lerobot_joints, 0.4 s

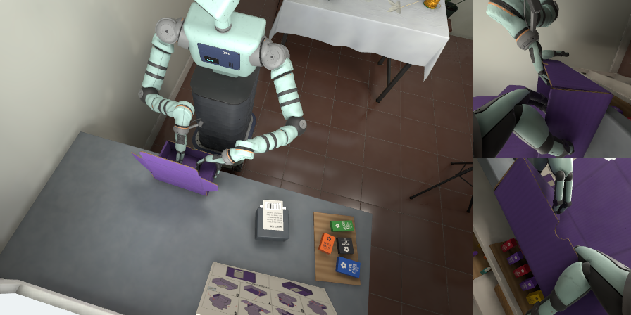R joints 52 22 -39 111 45 -116 79, 540 -50 807, 16 -13 -98, 97 22 13, 81, tips 12 -10 103, 18 88 105, 4 88 106. L joints 54 45 -32 98 93 -59 -46, 602 94 850, 56 -19 -81, 6 98 -19, 60, tips 12 -3 104, 17 -76 105, 3 -74 105. Torso joints 159. Base. Camera 991 272 1863, -44 -7 -90, -27 96 6
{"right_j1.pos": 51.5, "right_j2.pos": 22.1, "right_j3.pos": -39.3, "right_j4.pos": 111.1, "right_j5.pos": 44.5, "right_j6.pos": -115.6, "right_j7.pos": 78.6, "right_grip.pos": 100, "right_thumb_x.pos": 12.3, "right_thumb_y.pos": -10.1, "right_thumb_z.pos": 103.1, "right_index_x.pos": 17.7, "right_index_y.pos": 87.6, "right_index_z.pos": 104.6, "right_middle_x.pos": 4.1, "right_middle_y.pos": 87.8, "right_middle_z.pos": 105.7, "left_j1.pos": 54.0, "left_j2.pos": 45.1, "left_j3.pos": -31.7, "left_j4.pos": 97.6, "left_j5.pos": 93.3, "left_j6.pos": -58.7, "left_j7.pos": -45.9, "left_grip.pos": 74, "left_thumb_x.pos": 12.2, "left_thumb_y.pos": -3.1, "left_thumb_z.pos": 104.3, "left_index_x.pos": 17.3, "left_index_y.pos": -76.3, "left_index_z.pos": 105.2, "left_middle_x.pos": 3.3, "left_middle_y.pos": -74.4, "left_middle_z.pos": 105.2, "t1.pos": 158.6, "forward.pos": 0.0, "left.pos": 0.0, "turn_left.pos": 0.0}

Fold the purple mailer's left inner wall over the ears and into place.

{"right_j1.pos": 51.6, "right_j2.pos": 21.8, "right_j3.pos": -38.9, "right_j4.pos": 109.5, "right_j5.pos": 46.3, "right_j6.pos": -115.8, "right_j7.pos": 78.1, "right_grip.pos": 100, "right_thumb_x.pos": 12.4, "right_thumb_y.pos": -10.2, "right_thumb_z.pos": 103.0, "right_index_x.pos": 18.4, "right_index_y.pos": 87.8, "right_index_z.pos": 104.0, "right_middle_x.pos": 5.6, "right_middle_y.pos": 79.9, "right_middle_z.pos": 107.8, "left_j1.pos": 54.3, "left_j2.pos": 45.0, "left_j3.pos": -31.8, "left_j4.pos": 97.2, "left_j5.pos": 93.4, "left_j6.pos": -58.9, "left_j7.pos": -46.0, "left_grip.pos": 68, "left_thumb_x.pos": 13.0, "left_thumb_y.pos": -6.3, "left_thumb_z.pos": 104.2, "left_index_x.pos": 18.3, "left_index_y.pos": -74.3, "left_index_z.pos": 105.2, "left_middle_x.pos": 3.3, "left_middle_y.pos": -74.2, "left_middle_z.pos": 105.2, "t1.pos": 157.8, "forward.pos": 0.0, "left.pos": 0.0, "turn_left.pos": 0.0}
